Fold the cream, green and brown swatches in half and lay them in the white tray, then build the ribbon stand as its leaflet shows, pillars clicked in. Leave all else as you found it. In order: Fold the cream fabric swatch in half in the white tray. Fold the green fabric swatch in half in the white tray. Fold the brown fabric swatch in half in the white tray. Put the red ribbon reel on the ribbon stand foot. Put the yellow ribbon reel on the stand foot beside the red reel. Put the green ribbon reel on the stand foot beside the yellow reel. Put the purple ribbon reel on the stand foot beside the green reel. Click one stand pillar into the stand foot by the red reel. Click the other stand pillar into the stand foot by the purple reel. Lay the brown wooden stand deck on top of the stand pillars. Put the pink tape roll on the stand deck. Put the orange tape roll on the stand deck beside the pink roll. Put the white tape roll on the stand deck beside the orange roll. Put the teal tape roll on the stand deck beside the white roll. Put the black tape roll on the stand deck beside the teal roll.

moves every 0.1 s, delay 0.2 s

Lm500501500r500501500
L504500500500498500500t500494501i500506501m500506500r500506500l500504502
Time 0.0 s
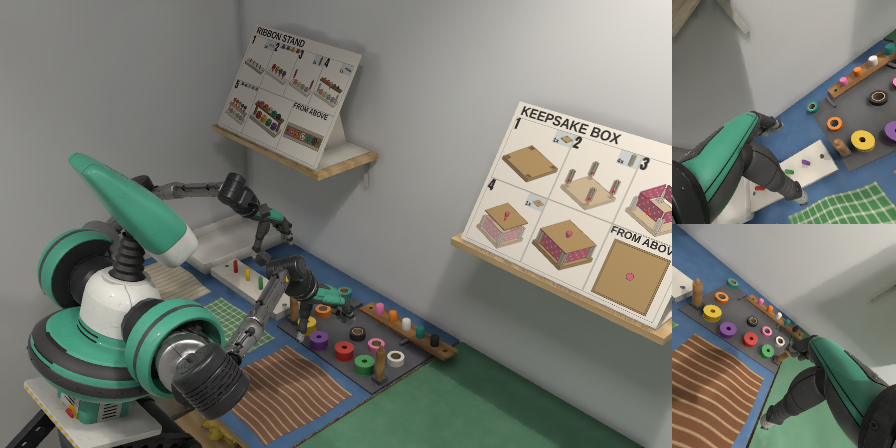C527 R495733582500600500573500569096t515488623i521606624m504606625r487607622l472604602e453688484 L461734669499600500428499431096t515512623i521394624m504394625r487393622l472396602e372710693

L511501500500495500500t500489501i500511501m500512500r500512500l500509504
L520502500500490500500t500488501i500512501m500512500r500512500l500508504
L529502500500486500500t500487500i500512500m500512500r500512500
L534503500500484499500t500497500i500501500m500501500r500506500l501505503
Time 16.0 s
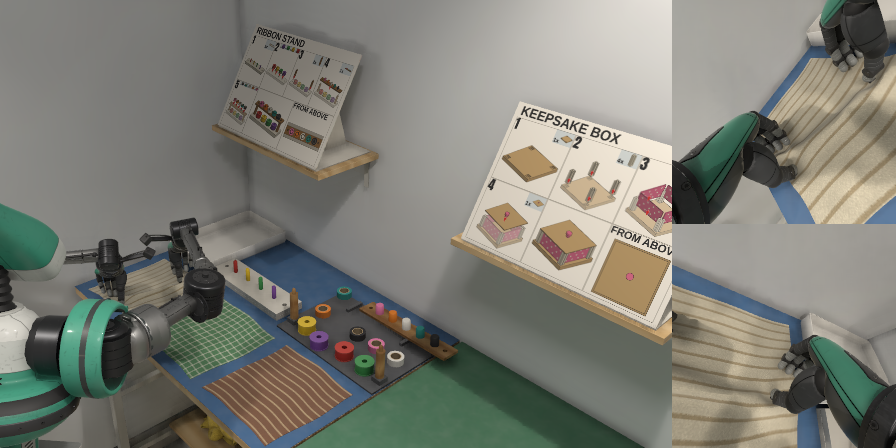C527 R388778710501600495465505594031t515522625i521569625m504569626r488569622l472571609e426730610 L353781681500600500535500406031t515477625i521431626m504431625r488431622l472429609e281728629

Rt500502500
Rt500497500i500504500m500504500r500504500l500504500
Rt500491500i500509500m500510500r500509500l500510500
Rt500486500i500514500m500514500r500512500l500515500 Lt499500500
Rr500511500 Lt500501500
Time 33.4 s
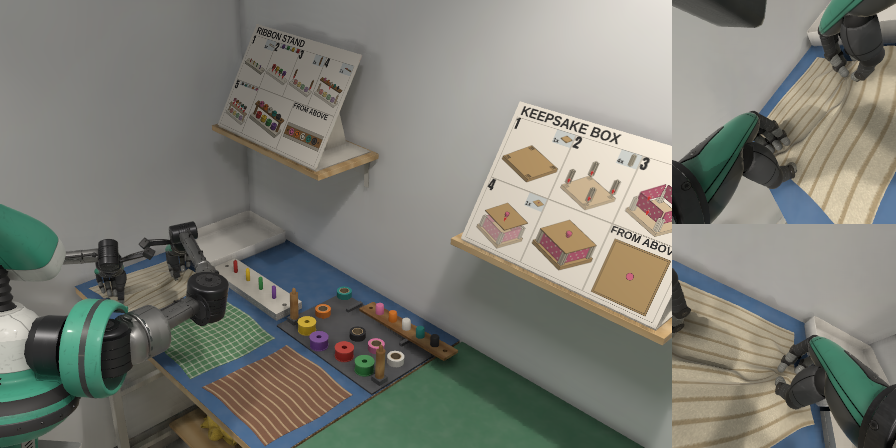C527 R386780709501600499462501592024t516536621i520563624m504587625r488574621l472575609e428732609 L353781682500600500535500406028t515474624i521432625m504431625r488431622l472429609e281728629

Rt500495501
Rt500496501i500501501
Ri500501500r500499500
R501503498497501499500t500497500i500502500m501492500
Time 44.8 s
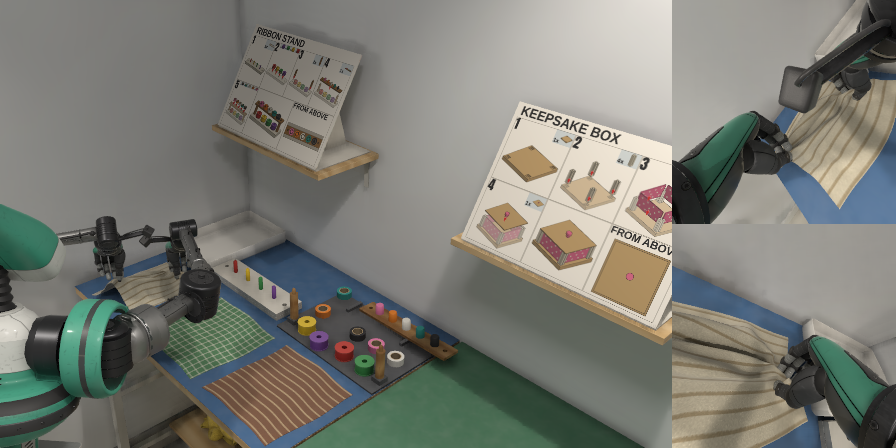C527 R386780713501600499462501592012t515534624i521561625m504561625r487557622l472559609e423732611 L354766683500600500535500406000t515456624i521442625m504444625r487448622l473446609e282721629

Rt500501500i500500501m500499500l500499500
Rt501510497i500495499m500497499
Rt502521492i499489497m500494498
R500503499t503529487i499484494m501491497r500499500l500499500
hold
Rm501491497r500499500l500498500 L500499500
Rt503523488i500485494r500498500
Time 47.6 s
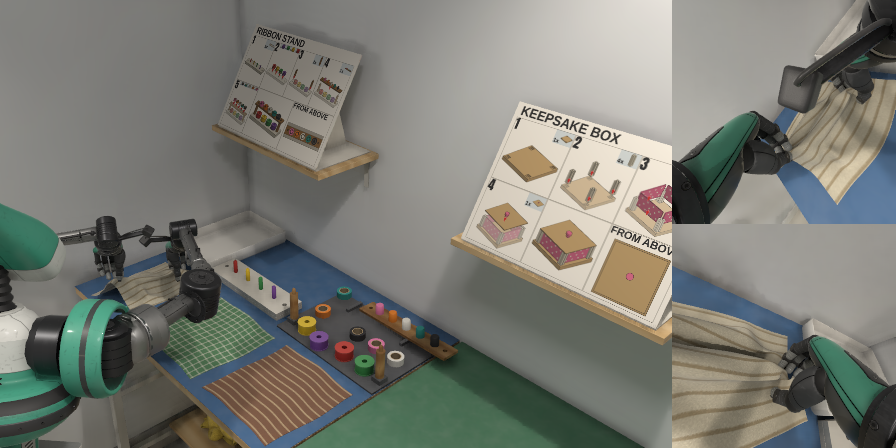C527 R386780713501600499462501592031t515524624i521571625m504570625r488570622l472571609e423732611 L354765683500600500535500406000t515456624i521442625m504444625r487448622l473446609e282721629

R505486495499500500500i500499500
R509487492497500499500i499498499
R512492487495500498500
R514498484494500498500
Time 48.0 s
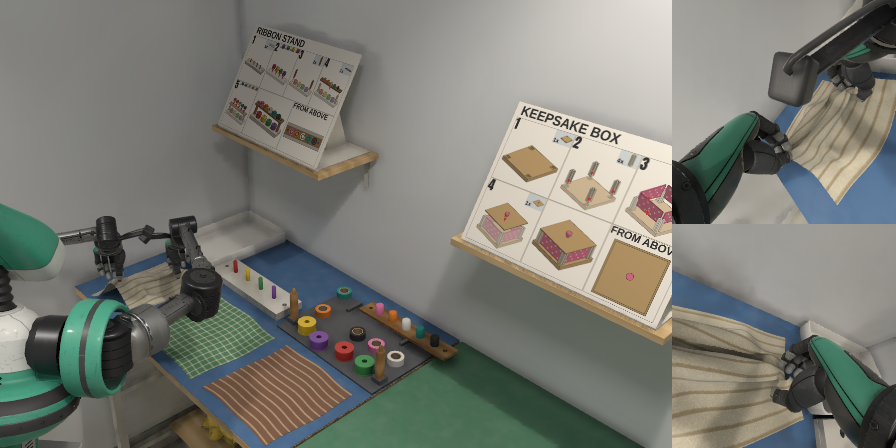C527 R387776711501600498462502592031t515524624i522571626m504570626r488570622l472571609e425730611 L354766683500600500535500406000t515456624i521442625m504444625r487448622l473446609e282721629

R517501482493500498500e512494493
R516501483493500497500
R513500486495500497500
R509501490496500498500
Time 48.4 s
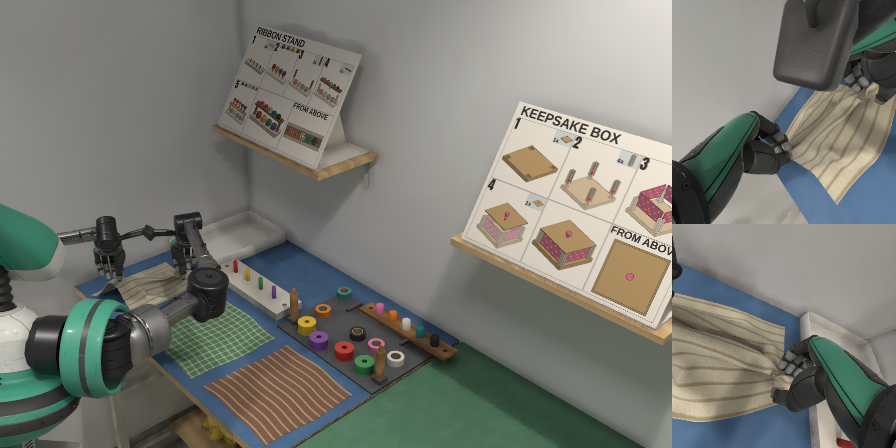C527 R393775705504599489462511592030t515524624i521569625m504570626r488570622l472571609e430728608 L354765683500600500535500406000t515456624i521442625m504444625r487448622l473446609e282721629

R505500495
hold
hold
hold
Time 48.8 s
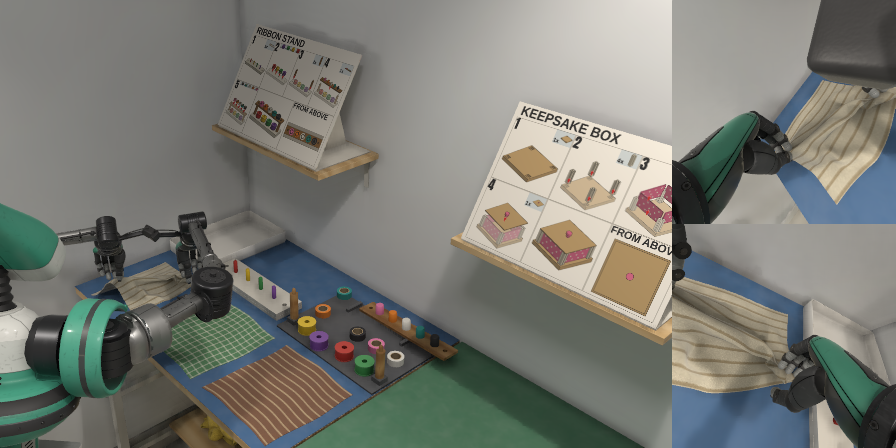C527 R396775701506599485463516591030t515524624i521569625m504570626r488570622l472571609e431728607 L354766683500600500535500406000t515456624i521442625m504444625r487448622l473446609e282721629

hold
R500500497 L499500500502500498500
R499501494 L499500499504500495500
R499501490 L498500498508500492500
R498501488 L498499498510500490500
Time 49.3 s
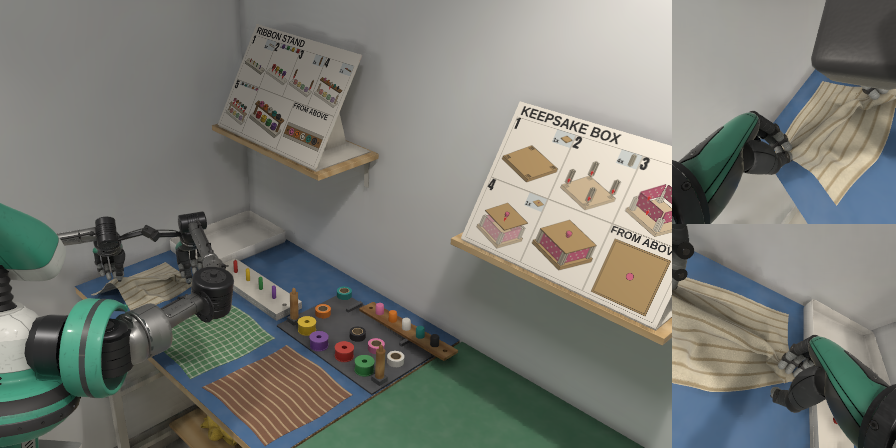C527 R396775700506599485463516591030t515524624i521569625m504570626r488570622l472571609e432728606 L354766683503600503535501406000t515456624i521442625m504444625r487448622l473446609e280721629

R498503487 L498499498510500490500
R498505487 L499499498508500492500
R498508489 L499500499504500495500
R499510492
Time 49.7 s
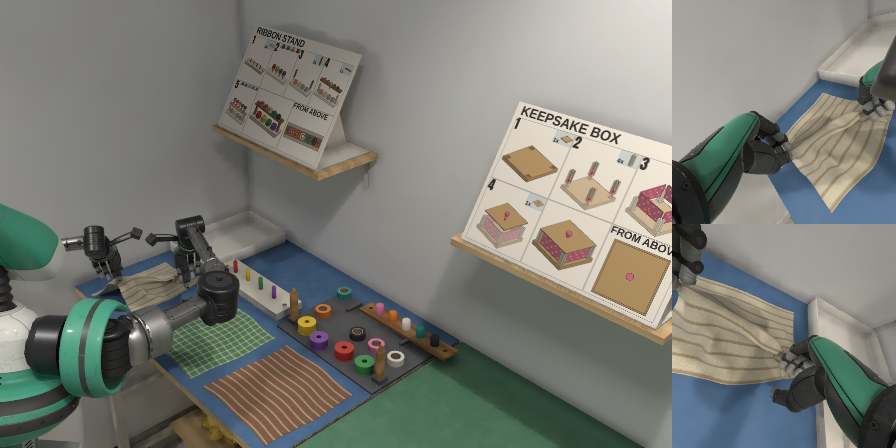C527 R395777695506599485463516591030t515524624i521569625m504570626r488570622l472571609e436729603 L354765682516598515535509407000t515456624i521442625m504444625r487448622l473446609e272724629

R499509494
R499507496
R499506497
hold
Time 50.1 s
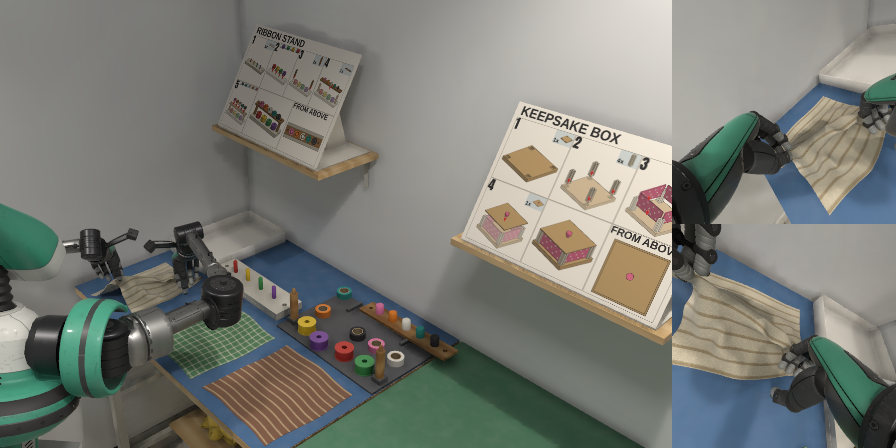C527 R395779693506599486463515592030t515524624i521569625m504569625r488570622l472571609e438730601 L353765683518597516536509407000t515456624i521442625m504444625r487448622l473446609e271724628

hold
R500505498
hold
Rm500502501
Ri501501501 L500499501
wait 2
Rm500502502
Ri501500500
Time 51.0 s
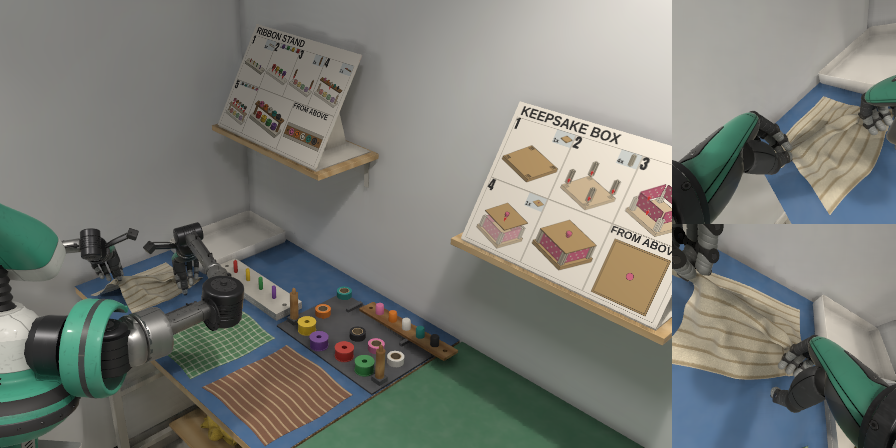C527 R395779693506599487463515592030t515524624i521569626m504569625r488570622l472571609e438730601 L353765683518597516535509407000t515456624i521442625m504444625r487448622l473446609e271724628

R501506498
R503506496
R506505493
R509506491 L501500500
R512506489m500501501 L501500500
R513506489
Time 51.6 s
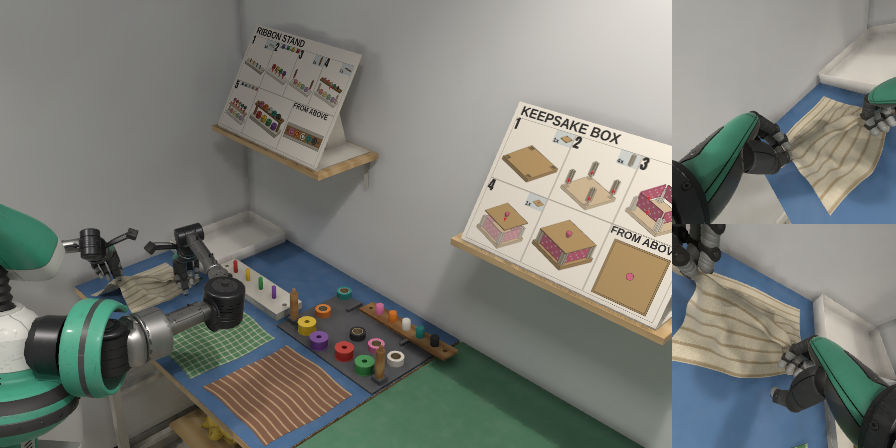C527 R396779692506599487463514592031t515524624i522571626m504570625r488570622l472571609e440730600 L353765683518597516536509407000t515456624i521442625m504444625r487448622l473446609e271724628

R514506489i499496499
R514506489i498493499m500499500
R513506490i498492498m500498499
R511506492i498491498
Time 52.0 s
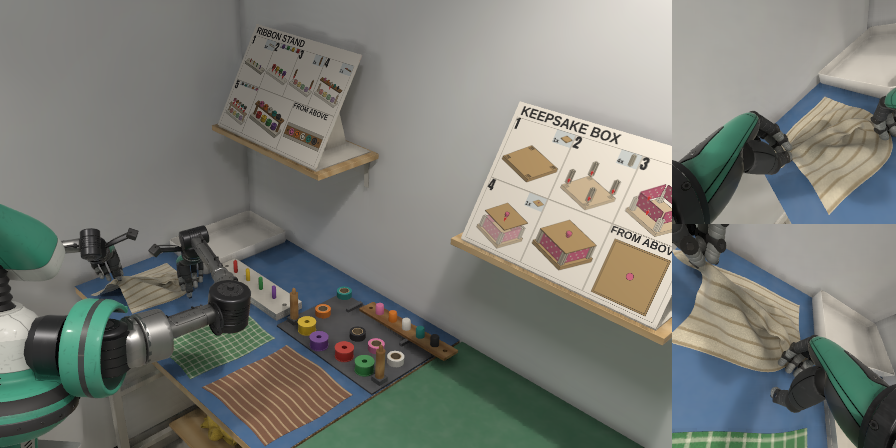C527 R400779688505599487462514592033t515524624i522574626m504571626r488570622l472571609e444730596 L353765683518597516535509407000t515456624i521442625m504444625r487448622l473446609e271724628

R508506494i499491498
R505505496i499492499
Ri499492499
hold
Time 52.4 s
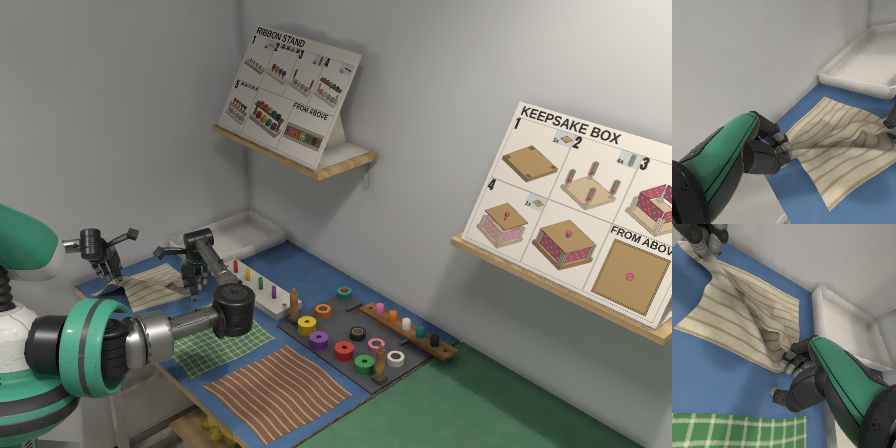C527 R402780686505599487462514592030t515524624i521571625m504569625r488570622l472571609e445730594 L354765683518597516535509407000t515456624i521442625m504444625r487448622l473446609e271724628

hold
R503501498
R503496498i499494500m500501500
R502489499i500496500e500492502
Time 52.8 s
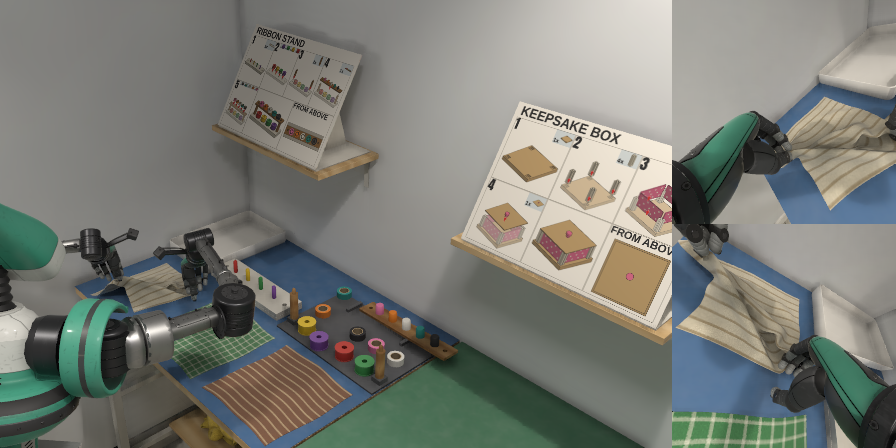C527 R403780686506599486462515591029t515524624i521567625m504569625r488570622l472571609e445730594 L354765683518597516535509407000t515456624i521442625m504444625r487448622l473446609e271724628

R500483500i500501501
R499484500i501505501
R500489500
R500494500i501504500
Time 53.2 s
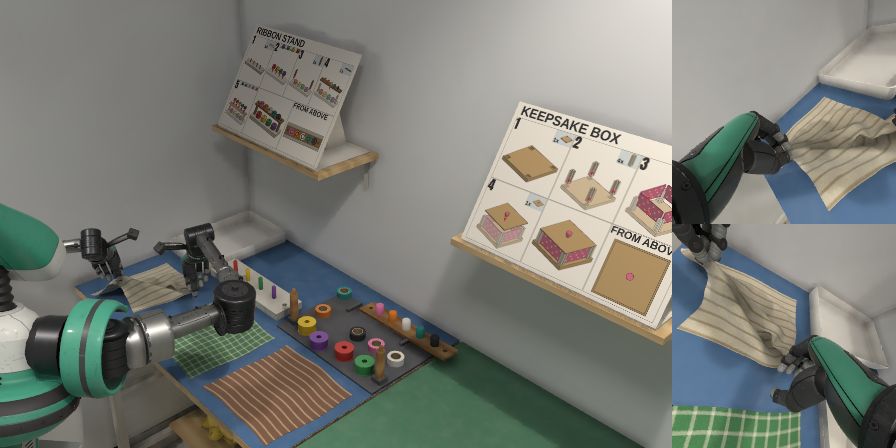C527 R403775685506599485463516591028t515524624i520565625m504570625r488570622l472571609e446727594 L354765683518597516535509407000t515456624i521442625m504444625r487448622l473446609e271724629

Ri500502500
hold
hold
R497497504t500495500i500505500m500505500r500505500l501506500
R494494509t500492500i500508500m500508500r500508500l501508500
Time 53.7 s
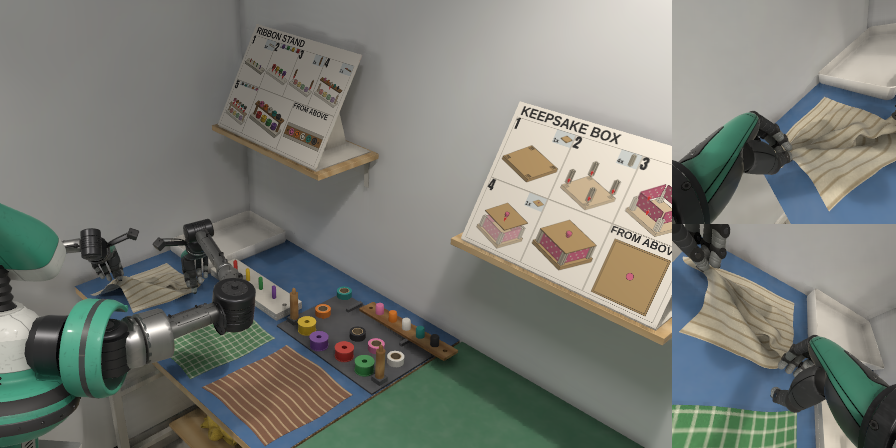C527 R403773685506599485463516591030t515524624i521569626m504570625r488570622l472571609e446727594 L354765683518597516535509407000t515456624i521442625m504444625r487448622l473446609e271724629

R490492516501499501500
R487493521502499501500
R487496524504499502500
R488499525506499502500
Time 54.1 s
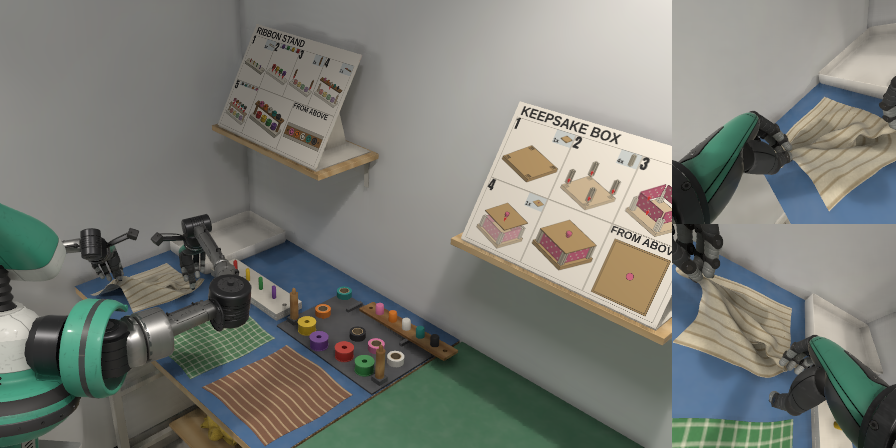C527 R400771691505599486462515591045t515517624i521577626m504577625r488577622l473579609e441727599 L354765683518597516535509407000t515456624i521442625m504444625r487448622l473446609e271724629

R488502525507499502500
R488503524507499503500
R490507521506499502500
R493511516505499502500
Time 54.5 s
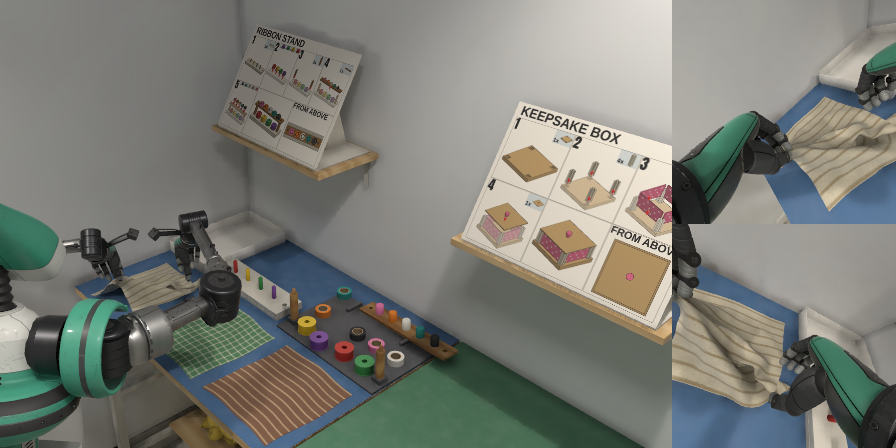C527 R395771702502600494460506591046t515517624i521577626m504578625r488578622l473579609e435728604 L354765683517597516535509407000t515456624i521442625m504444625r487448622l473446609e271724629

R496514509
R498514503
R500508500
hold
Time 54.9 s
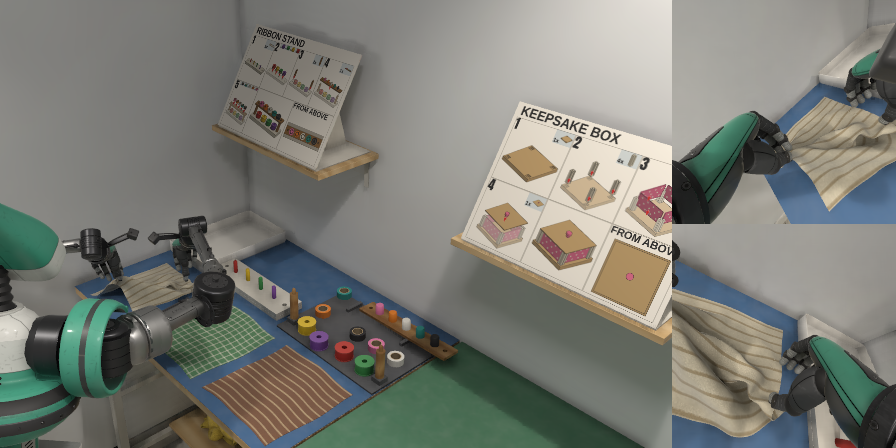C527 R392776706500600498459502591046t515517624i521577626m504578625r488578622l473579609e432731606 L354765683518597516535509407000t515456624i521442625m504444625r487448622l473446609e271724629

R500500499
hold
hold
R500501500
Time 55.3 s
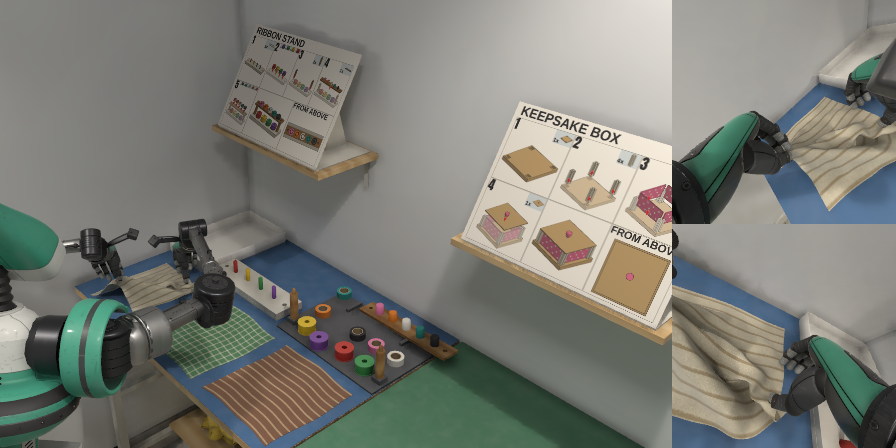C527 R392777706500600498459502591046t515517624i521577626m504578625r488578622l473579609e432731606 L354765683518597516535509407000t515456624i521442625m504444625r487448622l473446609e271724629

R500504500
R500507500e500499500
R500509500
R500507500
R500506499
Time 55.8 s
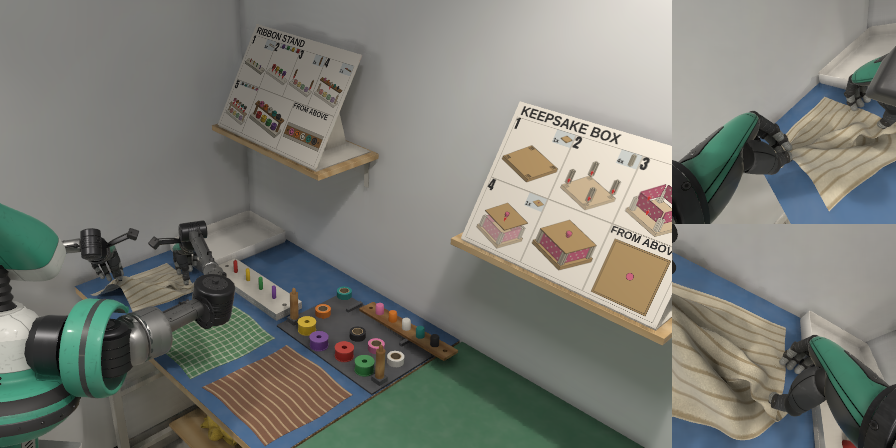C527 R392779706500600498459502591046t515517624i521577626m504578625r488578622l473579609e432731606 L354765683518597516535509407000t515456624i521442625m504444625r487448622l473446609e271724629

R500505499
hold
hold
Rt501506500i500495500m500495500r500495500l500494500
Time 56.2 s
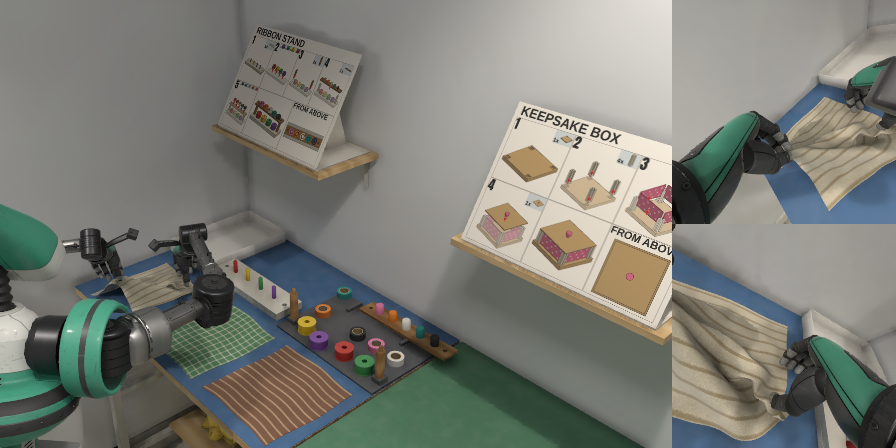C527 R392780706500600498459502591046t514517624i521577626m504578625r488578622l473579609e432732606 L354765683518597516535509407000t515456624i521442625m504444625r487448622l473446609e271724628

hold
Ri500494500m500495500r500495500l500494500
Rt501502500i500494500m500495500r500494500l500495500
Rt501500500i500494500m500495500r500494500l500495500
Ri500494500m500495500r500494500l500495500
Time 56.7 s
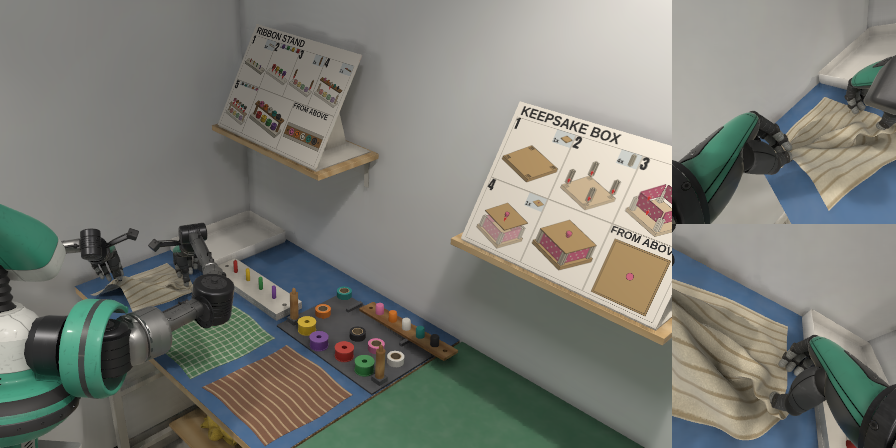C527 R392780706501600498459502591039t514518625i521572626m504573625r488572622l473573609e432732606 L354765683518597516535509407000t515456624i521442625m504444625r487448622l473446609e271725628

Ri500494500m500495500r500494500l500495500
Ri500494500m500495500r500494500l500495500
Ri500493500m500495500r500494500l500496500
Ri500492499m500495500r500494500l500496500
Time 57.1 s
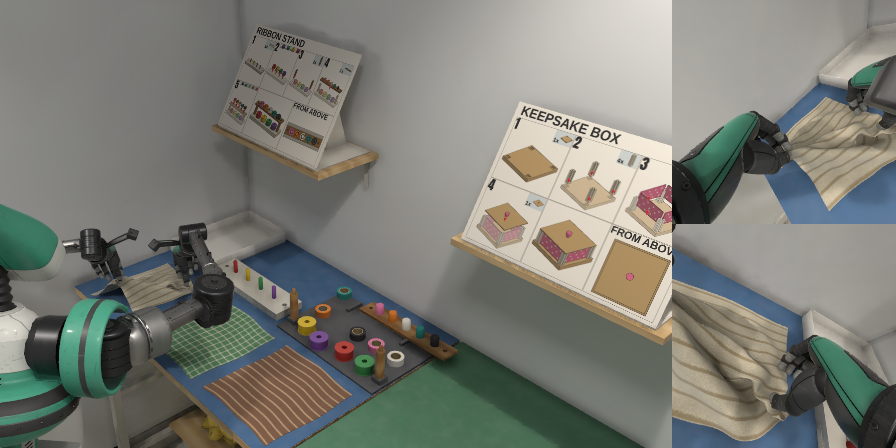C527 R392780706500600498459502591035t514516624i521566626m504567625r488565622l473567609e432732606 L354765683518597516535509407000t515456624i521442625m504444625r487448622l473446609e271725629

Ri500491499m500494500r500494500l500496500
Ri500496499m500494500r500494500l500496500
Rm500494500r500494500l500496500
Rm500494500r500494499l500496500
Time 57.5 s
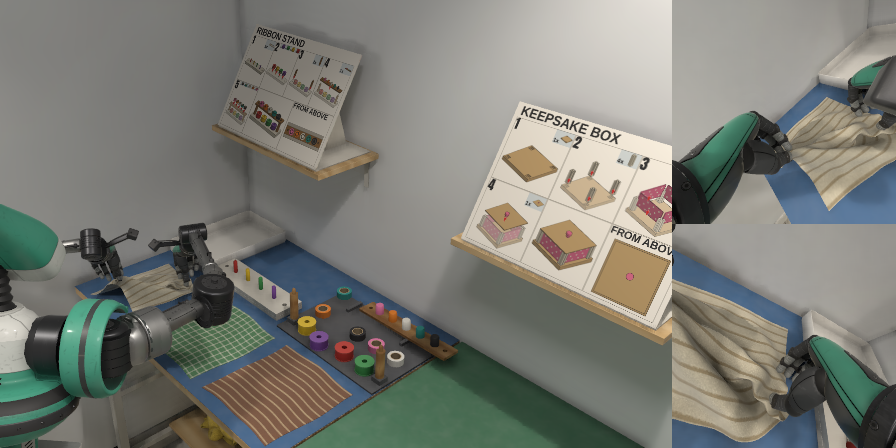C527 R392780707500600499459501591028t514516624i521558626m504561626r488557622l472561609e432732606 L354765683518597516535509407000t515456624i521442625m504444625r487448622l473446609e271724629

Rm500494500r500494499l500496500
Rm500494499r500494500l500495500
Rt501512499i500496499m500497498r500501500
Rt502526495i499489496m500494497r500502500l500497500
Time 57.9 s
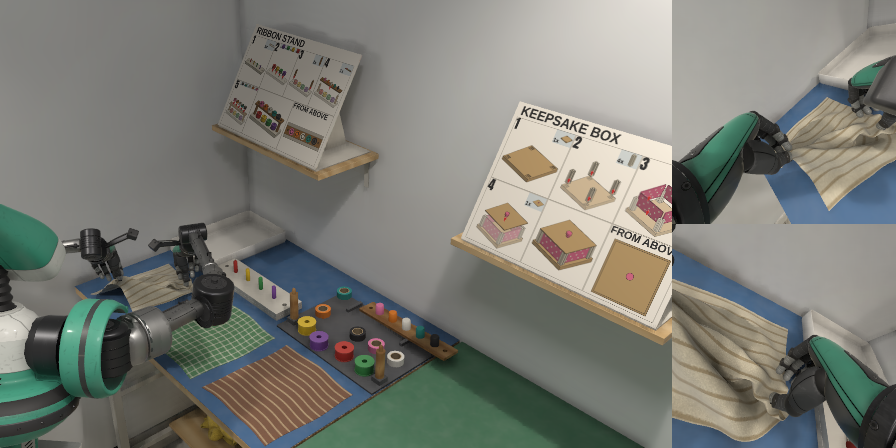C527 R392780707500600499459501591026t514516625i521559626m504556626r488550621l472556609e432732606 L354765683518597516535509407000t515456624i521442625m504444625r487448622l473446609e271724629

Rt504537489i499483493m501493496r500502500
Rt504535487i499484493m501492496r500499500l500498500
Rt503523490i499487495m501493497r500497500l500496500
Ri499486495m500493498r500497500
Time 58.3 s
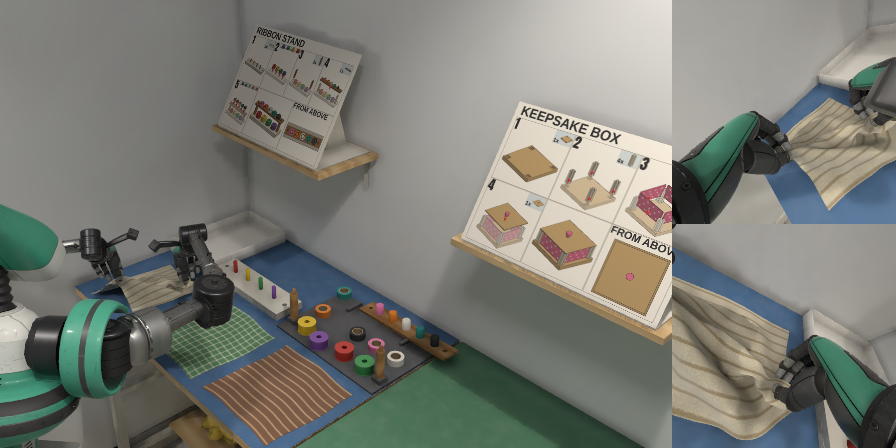C527 R392781706500600498459502591000t515536621i520551623m504549623r488550622l472553609e432732606 L354765683518597516535509407000t515456624i521442625m504444625r487448622l473446609e271725629

R500502500t503522491i500486495m500492498
Rt504524490i502485494m500491497
Rt504526489i502484493m501491496
Ri502483493m501491496
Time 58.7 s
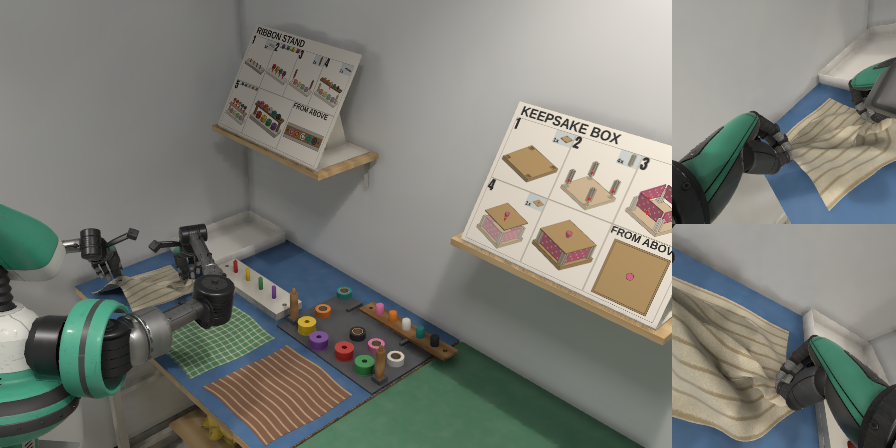C527 R392780706500600499459501591000t514536622i518549624m504547624r488547622l472549609e432732606 L354765683518597516535509407000t515456624i521442625m504444625r487448622l473446609e271724629

Rt504527488
hold
Rt504529488i500484493
Rm499491495
